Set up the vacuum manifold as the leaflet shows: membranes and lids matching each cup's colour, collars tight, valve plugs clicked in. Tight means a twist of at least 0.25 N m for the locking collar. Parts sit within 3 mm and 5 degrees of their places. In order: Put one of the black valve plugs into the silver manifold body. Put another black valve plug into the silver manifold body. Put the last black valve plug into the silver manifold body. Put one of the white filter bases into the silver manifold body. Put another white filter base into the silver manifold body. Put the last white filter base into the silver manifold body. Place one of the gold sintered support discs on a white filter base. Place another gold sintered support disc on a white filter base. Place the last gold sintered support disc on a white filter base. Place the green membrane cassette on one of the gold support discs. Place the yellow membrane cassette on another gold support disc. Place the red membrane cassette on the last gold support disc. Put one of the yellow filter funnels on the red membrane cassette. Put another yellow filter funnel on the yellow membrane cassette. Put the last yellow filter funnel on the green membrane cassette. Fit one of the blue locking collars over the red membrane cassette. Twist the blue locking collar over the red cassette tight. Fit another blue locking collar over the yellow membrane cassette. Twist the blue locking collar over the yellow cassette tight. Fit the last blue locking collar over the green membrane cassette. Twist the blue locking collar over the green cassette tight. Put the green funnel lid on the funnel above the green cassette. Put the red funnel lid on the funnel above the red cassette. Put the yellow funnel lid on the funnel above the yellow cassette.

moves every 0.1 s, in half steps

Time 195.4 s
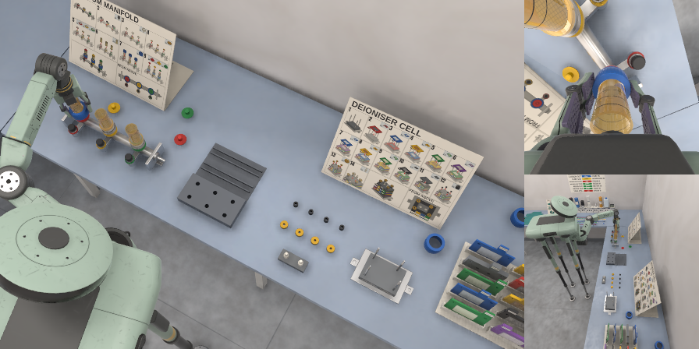C567 R339913489500600500406500465055e320866402

R502502501500606500500
R502502501500608500500
R502500501500606500500
R502500501500604500500
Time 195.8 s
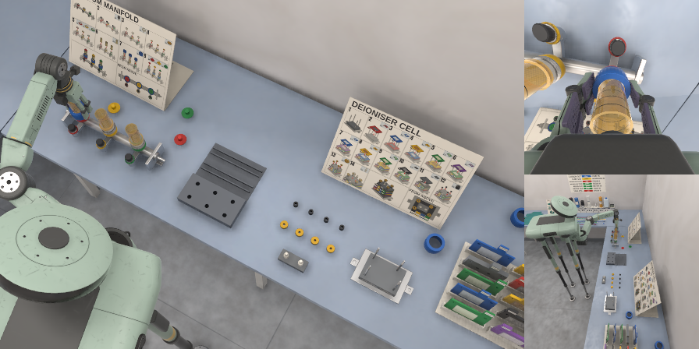C567 R339913489500600500409500542055e319868402

R502500501500606500500
R502500501500608500500
R502500501500608500500
R502500501500608500500
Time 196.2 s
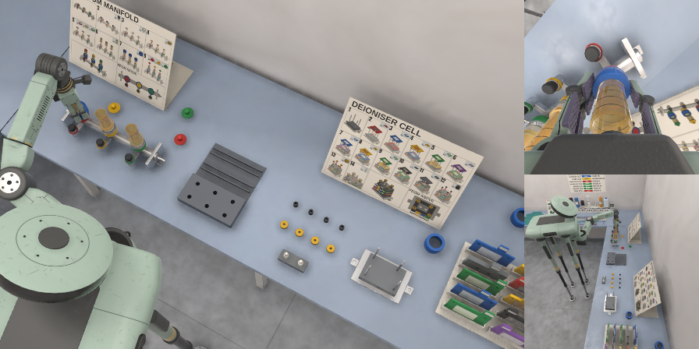C567 R339914489500600500466500594055e319869403

R502500501500606500500
R502500501500606500500
R502500501500606500500e502492501
R502500501500606500500
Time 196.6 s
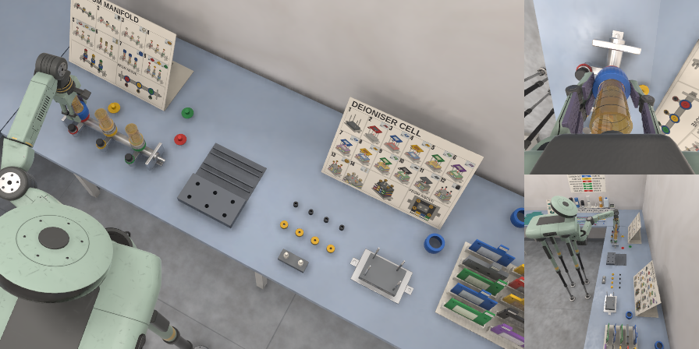C567 R339914489500600500542500591055e319870403

R502500501500604500500
R502500501500608500500
R503500499500608500500
R502500501500604500500
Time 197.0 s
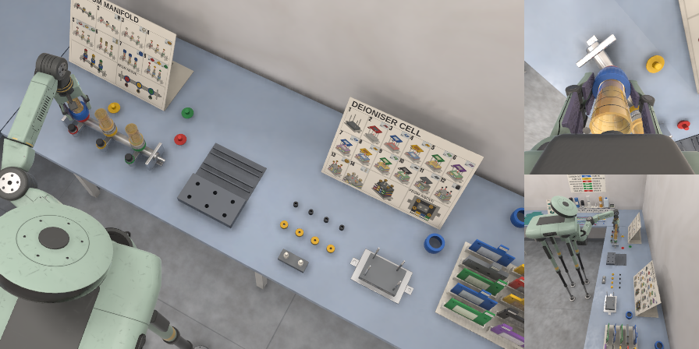C567 R339914489500600500594500534055e319870403

R500500500500590500500
R500500500500566500511
R500500500500536500500
R502500501500508500500
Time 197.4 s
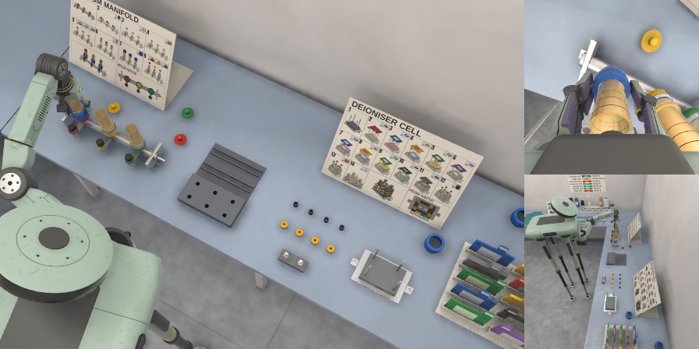C567 R339914489500600500600500494063e319871403

R500500500500494500500
R500500500500486500500
R500498500500466500500
R500498500500444500500
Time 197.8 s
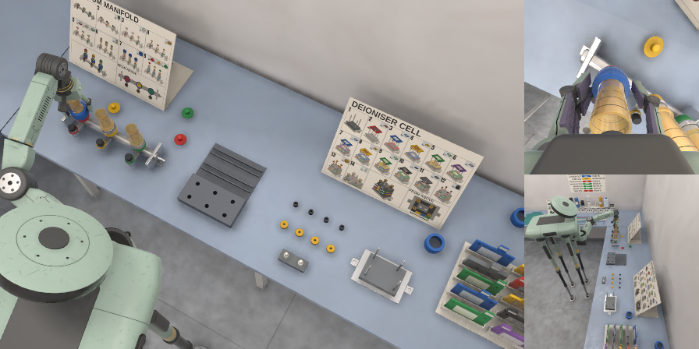C567 R339913489500600500599500513066e319871403

R500500500500420500500
R500502500500402500500
R500500500500396500500
R498500499500394500500
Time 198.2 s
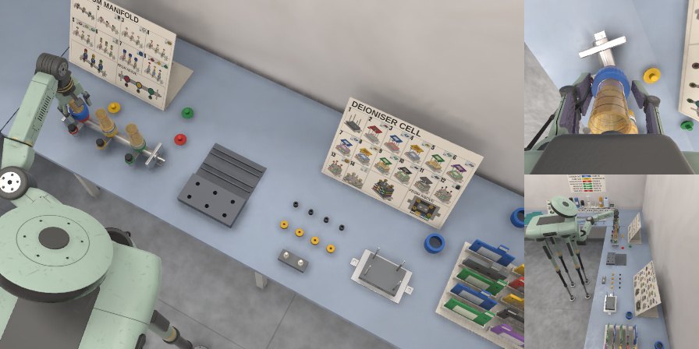C567 R339914489500600500567500574066e320870403

R498500499500392500500
R500500500500392500500
R500498500500392500500
R500500500500392500500
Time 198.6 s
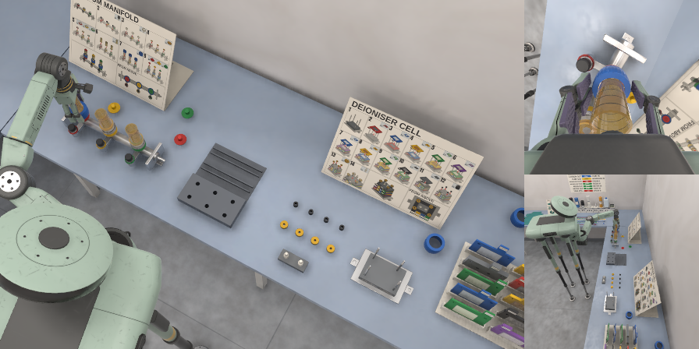C567 R339913489500600500493500600066e320868402

R500500500500392500500
R500500500500392500500
R500500500500392500500
R500500500500394500500
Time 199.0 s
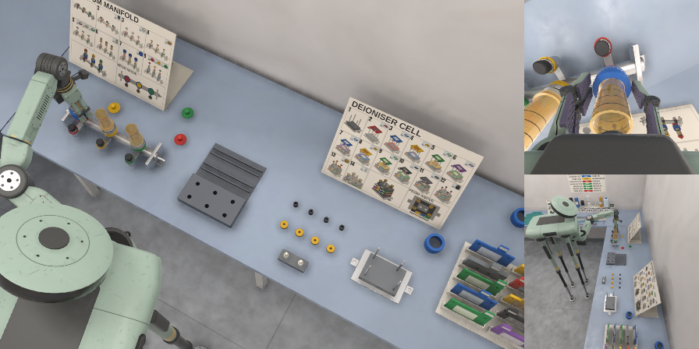C567 R339914489500600500424500565066e320865402

R500500500500394500500
R500500500500394500500
R500500500500394500500
R500500500500394500500
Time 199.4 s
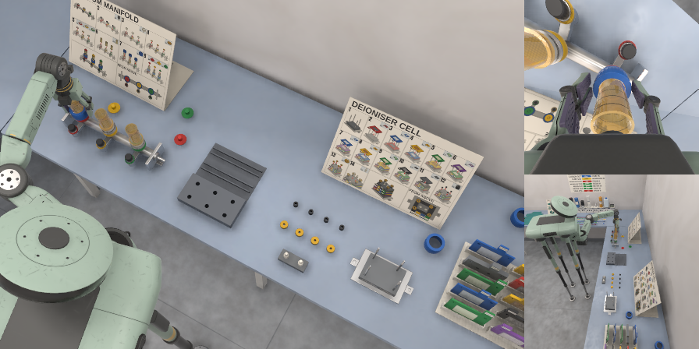C567 R339914489500600500400500492066e320863402

R500500500500392500500
R498500499500396500500
R500500500500410500500
R500498500500430500500
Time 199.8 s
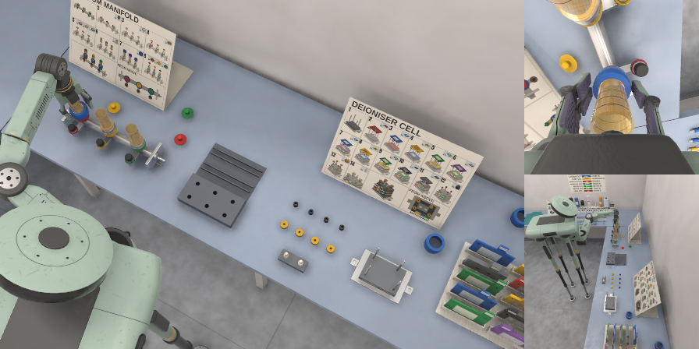C567 R339914489500600500429500430066e321860401

R500500500500460500500
R500500500500486500500
hold
hold
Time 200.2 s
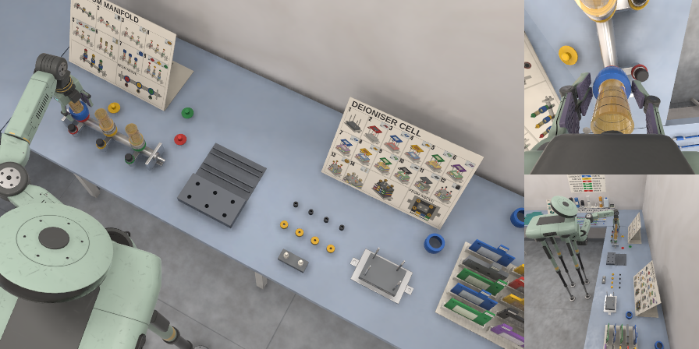C567 R339914489500600500438500422066e321859401

R500500500500504500481
R500500500500506500500
R500500500500508500500
R500500500500514500500
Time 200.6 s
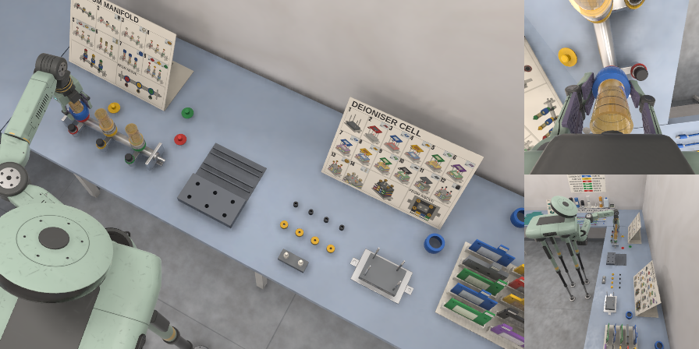C567 R339914489500600500434500425056e321859401

R502500501502534501500
R502500501500556500500
R502500501501580498500
R502500501501596498500
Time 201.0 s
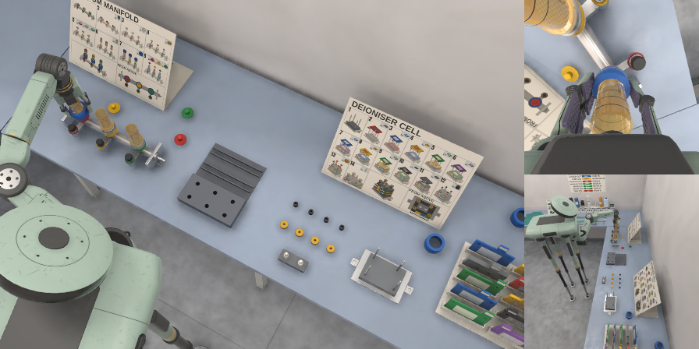C567 R339914489500600500407500463055e321861401

R502500501501604498500
R502500501501606498490
R502500501501608498500
R502500501501606498500
